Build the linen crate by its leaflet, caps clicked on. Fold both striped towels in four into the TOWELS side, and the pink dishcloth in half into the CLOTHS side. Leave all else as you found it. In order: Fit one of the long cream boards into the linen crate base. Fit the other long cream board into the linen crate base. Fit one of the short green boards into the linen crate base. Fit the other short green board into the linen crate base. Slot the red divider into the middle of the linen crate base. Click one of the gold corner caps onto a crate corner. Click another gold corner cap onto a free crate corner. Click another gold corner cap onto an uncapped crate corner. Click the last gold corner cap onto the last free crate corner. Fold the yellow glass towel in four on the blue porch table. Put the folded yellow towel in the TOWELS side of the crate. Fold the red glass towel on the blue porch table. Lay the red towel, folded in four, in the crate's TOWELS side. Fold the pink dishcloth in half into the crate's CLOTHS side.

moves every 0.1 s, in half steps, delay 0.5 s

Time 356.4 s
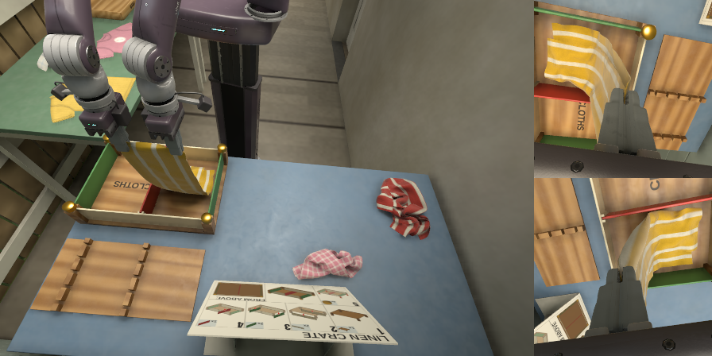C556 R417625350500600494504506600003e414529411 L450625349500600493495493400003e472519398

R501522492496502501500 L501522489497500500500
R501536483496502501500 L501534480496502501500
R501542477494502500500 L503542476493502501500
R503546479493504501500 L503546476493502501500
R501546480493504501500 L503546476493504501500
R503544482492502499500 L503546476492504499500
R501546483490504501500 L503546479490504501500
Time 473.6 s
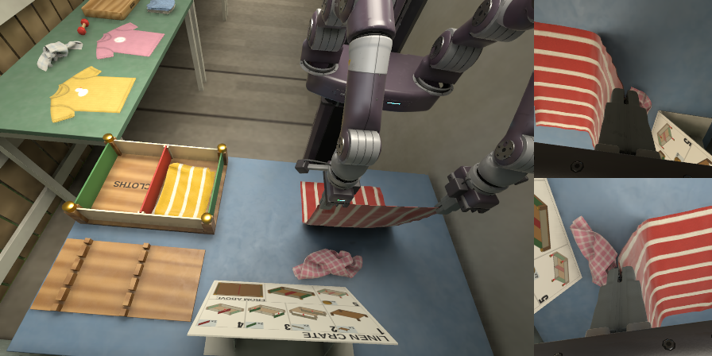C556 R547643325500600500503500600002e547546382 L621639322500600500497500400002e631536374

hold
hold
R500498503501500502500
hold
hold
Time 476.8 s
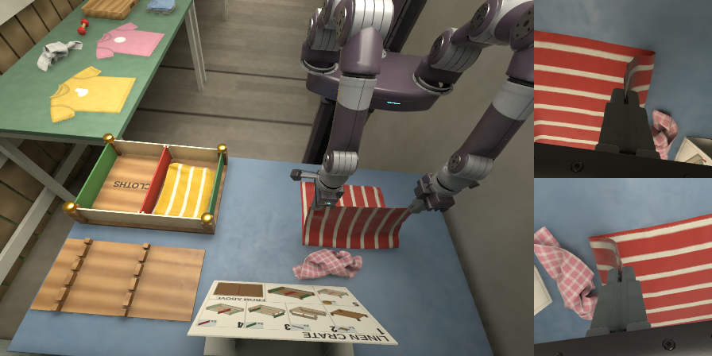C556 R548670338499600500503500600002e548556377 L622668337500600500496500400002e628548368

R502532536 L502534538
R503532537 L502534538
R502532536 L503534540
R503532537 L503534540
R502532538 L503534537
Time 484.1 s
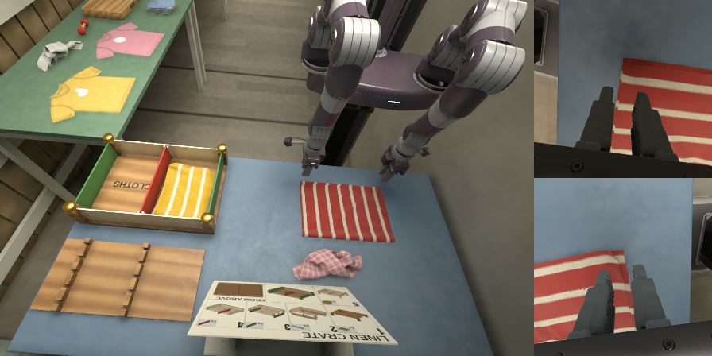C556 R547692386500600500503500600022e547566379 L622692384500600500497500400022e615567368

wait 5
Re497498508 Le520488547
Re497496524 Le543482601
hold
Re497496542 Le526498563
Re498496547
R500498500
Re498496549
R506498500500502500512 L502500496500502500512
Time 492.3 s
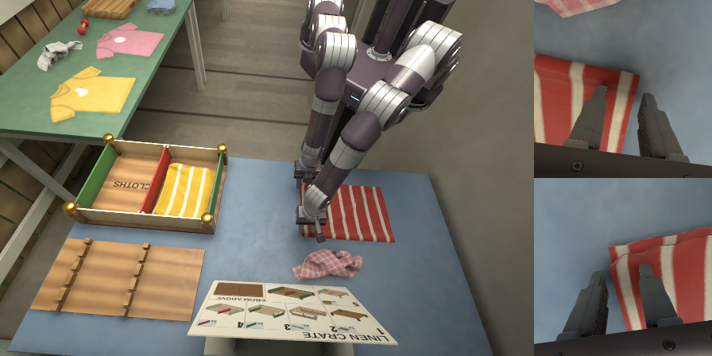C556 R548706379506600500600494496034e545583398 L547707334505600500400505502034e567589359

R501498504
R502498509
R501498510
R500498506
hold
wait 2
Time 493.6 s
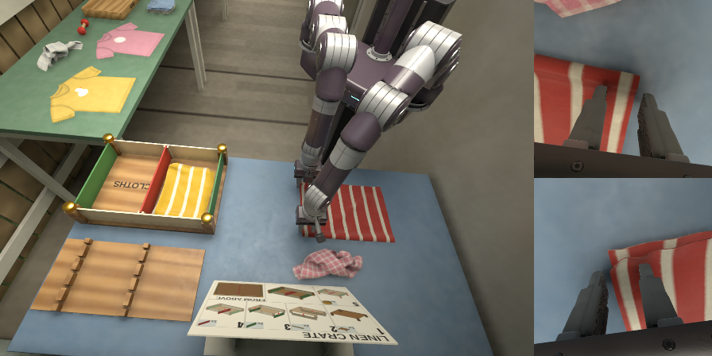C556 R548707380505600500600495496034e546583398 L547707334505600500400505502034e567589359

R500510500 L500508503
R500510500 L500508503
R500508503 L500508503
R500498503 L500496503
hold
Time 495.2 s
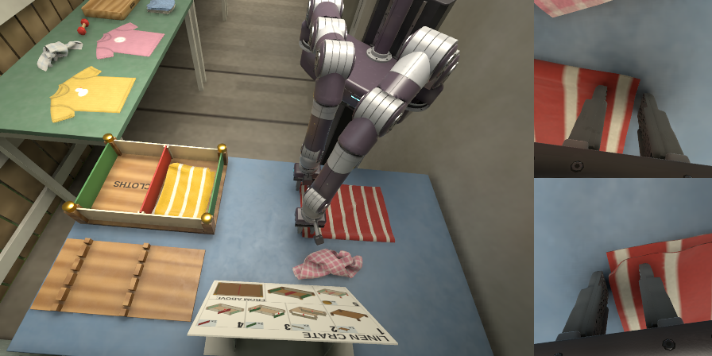C556 R548710380505600500600495496034e546586397 L547711334505600500400505502034e567593359

R503502503 L504504502
R507502502 L507502502
R507504502 L511506504
R507504502 L511506504
R507504502 L513506502
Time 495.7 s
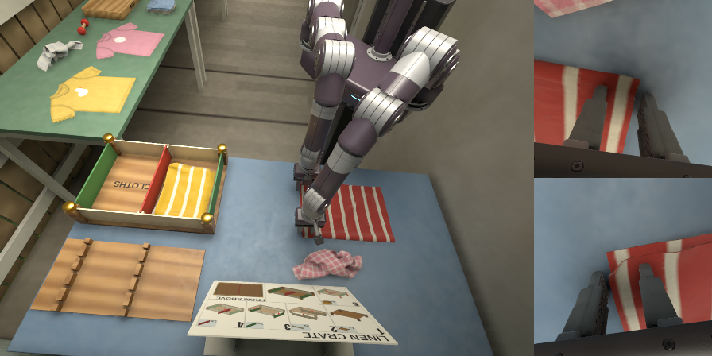C556 R548710380505600500600495496034e545586397 L547711334505600500400505502034e567593359

R507502502 L513506502
R510502502 L513506502
L508506501
L504504499
R501504502
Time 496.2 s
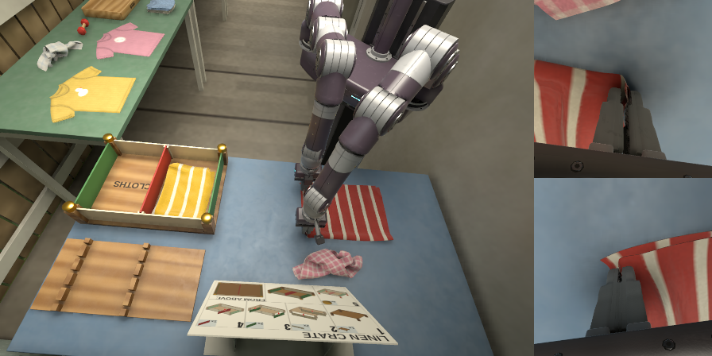C556 R550710380505600499600495496002e547586397 L547710333505600500400505503007e568592359

hold
hold
R501494502
R501490502
hold
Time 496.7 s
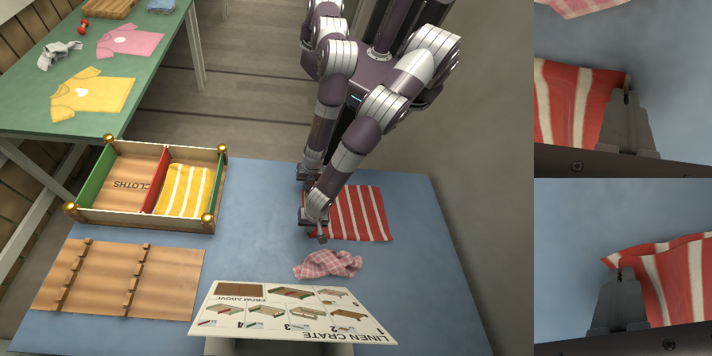C556 R551710380505600499600495496002e548586397 L549709334505600500400505503003e568591358

hold
hold
hold
R498494501500500500540
R497492503500500497500
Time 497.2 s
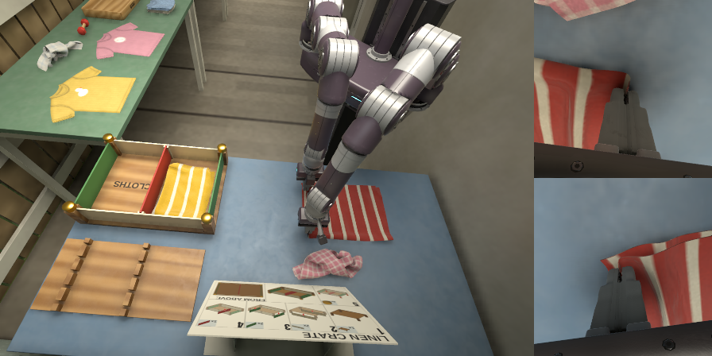C556 R551709380505600500600495496002e548585397 L549709333505600500400505503003e568591358

R496490501500500494500
R494488502
R495488504500500497500
R497492503500500497500
R498496501
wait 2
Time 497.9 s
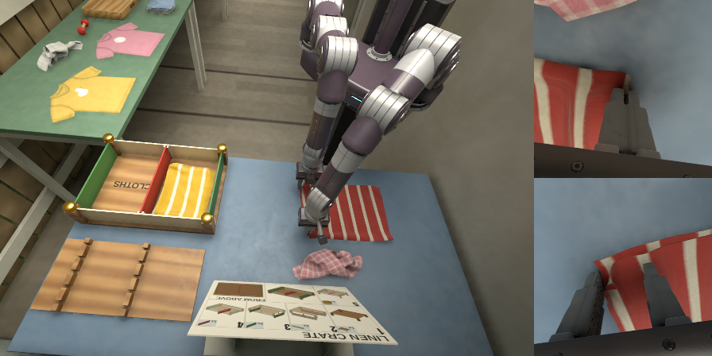C556 R550707379508600500600492496042e546583398 L549709333505600500400505503003e568591358

R496500495500500500497
R489502491
R492502494
hold
hold
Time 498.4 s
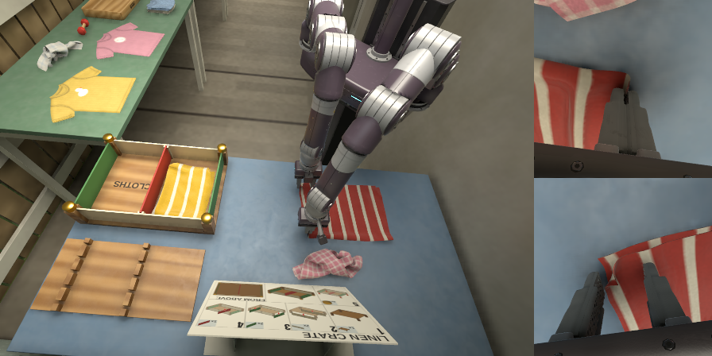C556 R550706380509600500600491496042e545582398 L549709333505600500400505503003e568591358

hold
hold
R500502503
R500506503
R498508501
R500508500
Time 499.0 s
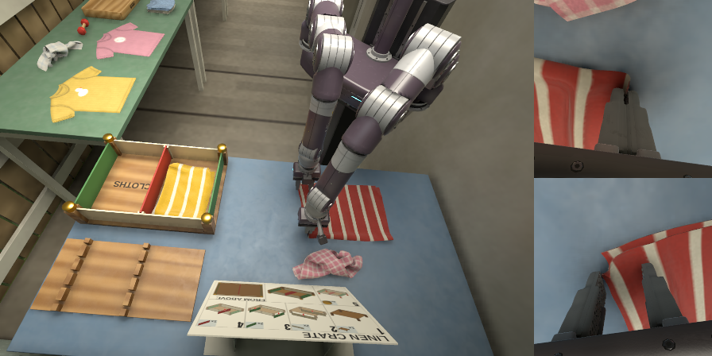C556 R548707378509600500600491496039e544583398 L549709333505600500400505503003e568591358

R501508502
R501508502
R500510503
R500510503
R500498503 L501498502
hold
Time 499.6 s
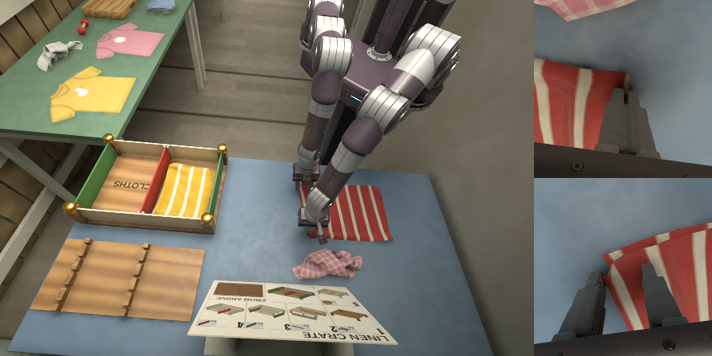C556 R548709378509600500599491496039e544585398 L549709333505600500400505503003e568591358

R500500500
hold
L500500503
hold
hold
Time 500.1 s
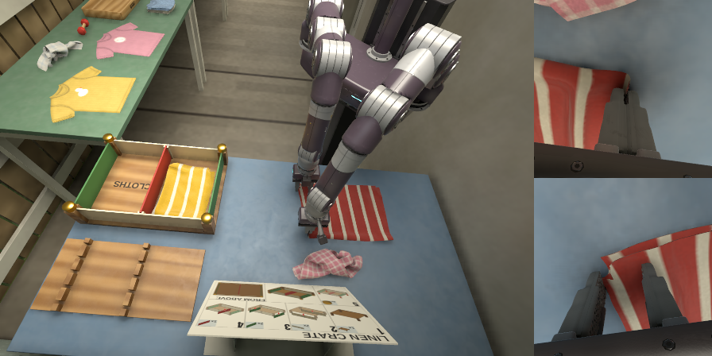C556 R548710378509600500600491496039e544586397 L549709333505600500400505503003e568591358

R500500503
R500502503
R500504503
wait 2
R500504503500500500492
R497504503500500503500
R494504502
R494502502
R497502503498500501500
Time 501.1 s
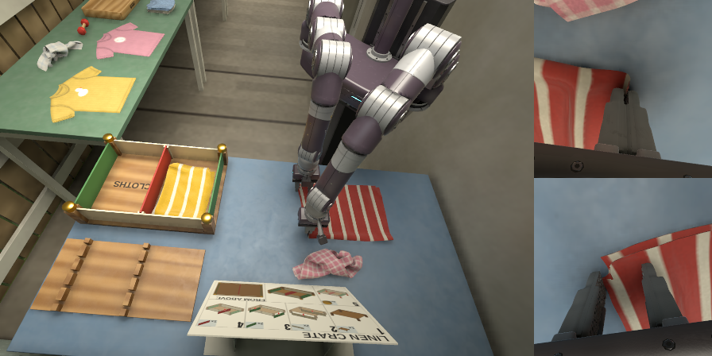C556 R548710378509600500600491496039e544586397 L549709333505600500400505503003e568591358

R503502500
R508504501
R511502501
R513502502
R511502501
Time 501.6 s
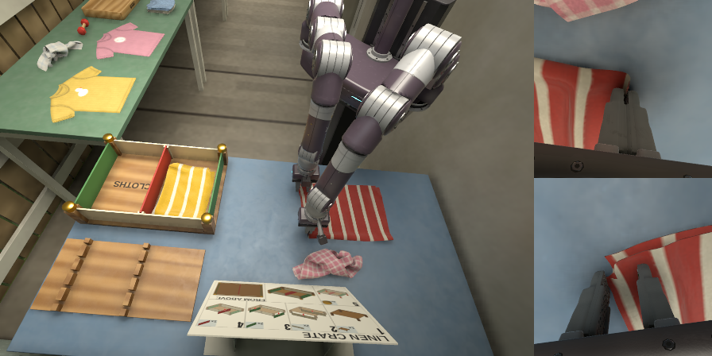C556 R547710378507600500600493496031e544586397 L549709333505600500400505503003e568591358

R511502501
R511502501
R511502501
hold
hold
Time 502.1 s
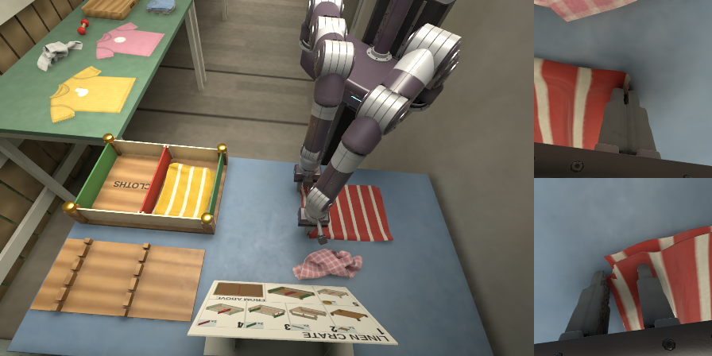C556 R550710378507600499600493496031e546586397 L549709333505600500400505503003e568591358

R501502502502500499469
R501502502500500497500
R501502502500502494500
R503504503501502492500
R504504502
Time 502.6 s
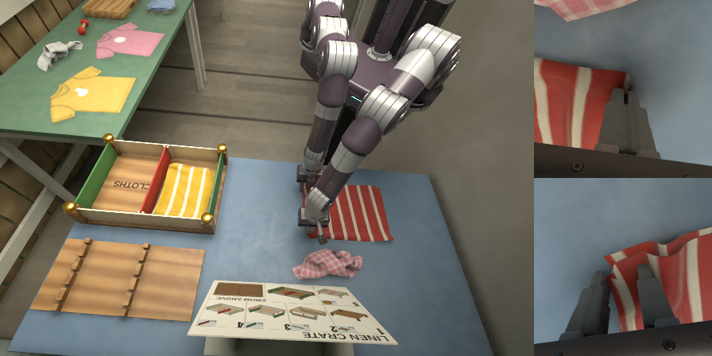C556 R552710378506600499600493497031e548586397 L549709333505600500400505503003e568591358

R505502503499500496500
R505502503
R505504503500498497500
hold
R503502503
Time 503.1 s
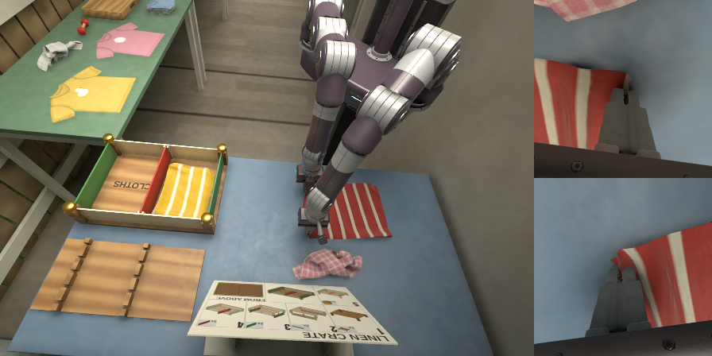C556 R552710378511599500599489495002e546587397 L549709333505600500400505503003e568591358

R503502503
hold
hold
hold
R501494504501502502500 L501492502
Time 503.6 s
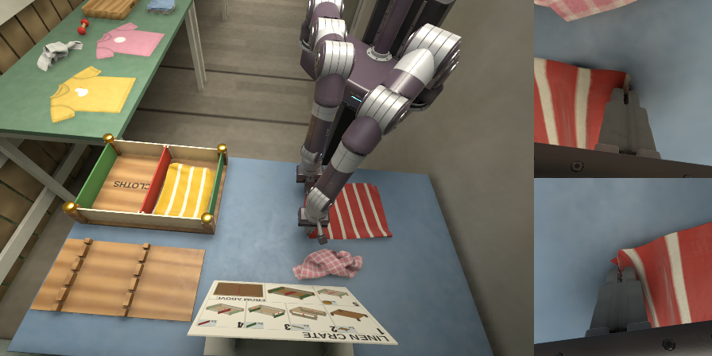C556 R553710378513599499599487496002e546587397 L549709333505600500400505503003e568591358

R501484504500502503500 L501482502
R500474503500500506500 L501474502
R498466504500500506500 L501468502500502500500
R500464506500500506500 L501466502
R500466506500502506500 L501466502
R500474506501502504500 L501472502
R498482504501500504500 L501482502
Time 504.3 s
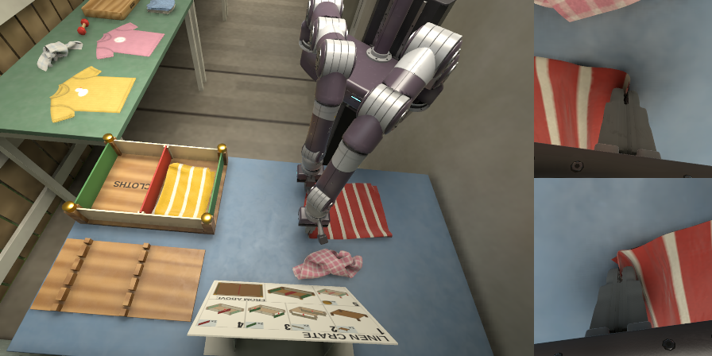C556 R553708378511599500599489496002e547583397 L549707333505600500400505503003e569588359

R500490503 L501492502
hold
hold
hold
R501506502
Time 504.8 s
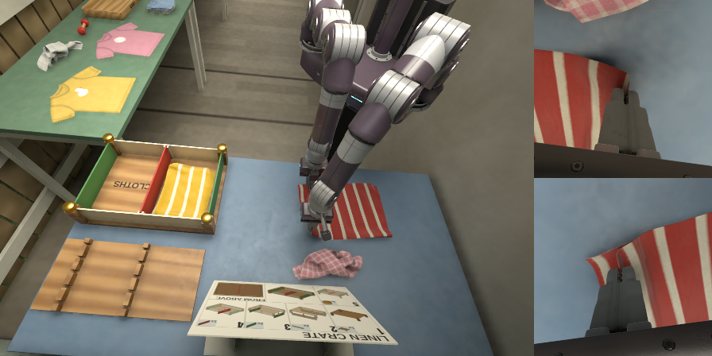C556 R553700379506600500600494495002e549576398 L550699333505600500400505504003e570581359

R506512500
R510518496500500497500
R513524494
R509528495499500498500
R506528498499498498500
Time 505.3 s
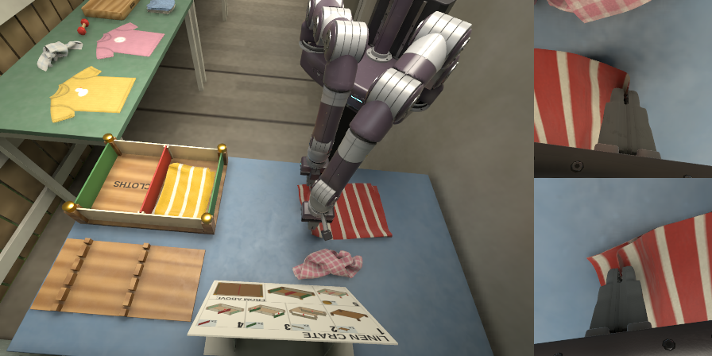C556 R553700378505600500600495495002e549576398 L550699333505600500400505504003e570581359

R502520499
R500512500
R500508503
hold
hold
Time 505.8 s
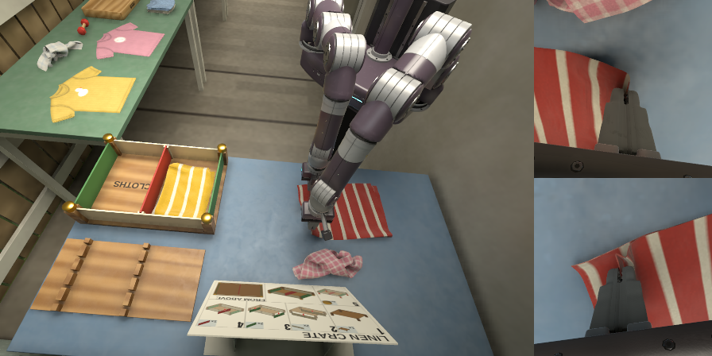C556 R555707377507600500600493496002e550584397 L550699333505600500400505504003e570581359

hold
hold
R501498504500500500511
hold
hold
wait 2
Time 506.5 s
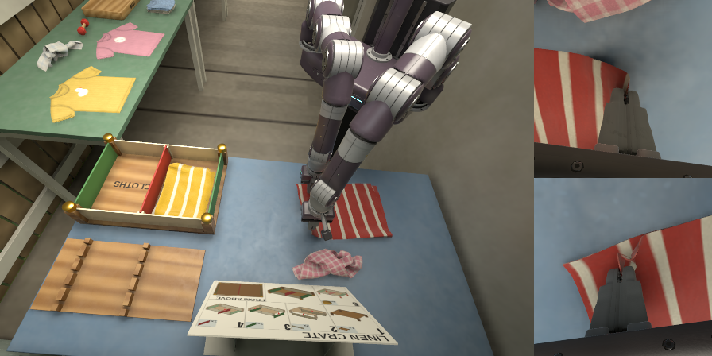C556 R555709376507600500600493496002e550585397 L550699333505600500400505504003e570581359

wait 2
R491496502499500498525
R483494502
R474494504500500500500
R468494506
R474494507
